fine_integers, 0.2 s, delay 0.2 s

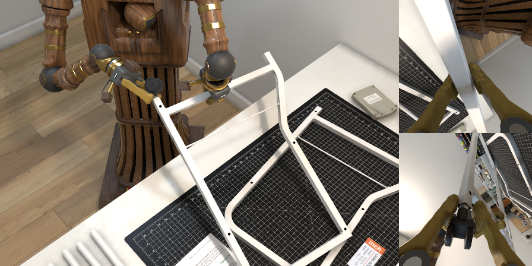R 440 92 1009, 65 76 -10, -63 45 -63, 23. L 393 250 977, -40 -11 -91, -76 -52 39, 9. Camera 1299 252 1878, -65 -2 -76, -5 100 1
43978,9228,100913,-11737,11981,1329,2313,39262,24960,97676,24726,-13436,-4366,894

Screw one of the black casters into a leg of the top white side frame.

44627,8926,101855,-19010,6135,-2936,2010,39253,24954,97772,24737,-13441,-4391,0
